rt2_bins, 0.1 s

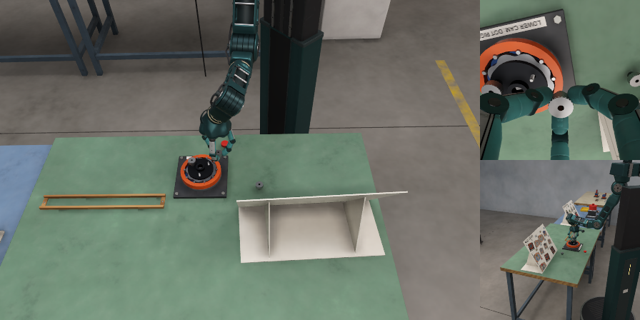R 409 213 915, 8 10 -99, -14 99 9, 19, tips 0 -18 152, 16 9 152, -15 9 152. Base. Camera 850 899 1859, -39 -50 -77, -76 64 -4

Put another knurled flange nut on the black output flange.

0 138 128 128 125 131 149 248 128 128 128 128 128 128 128 128 128 128 128 128
